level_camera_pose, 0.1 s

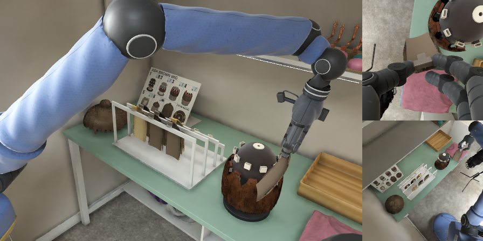R 335 444 689, -11 99 11, 54 -4 84, 19, tips 0 -23 176, 15 23 178, -15 15 176. Base. Camera 850, 2 47 88, 100 -5 0
R584611422489599511554496584019t500500500i500500500m500500500 B500500500

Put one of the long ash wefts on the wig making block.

R592615421497600502568500573004t500505498i500490497
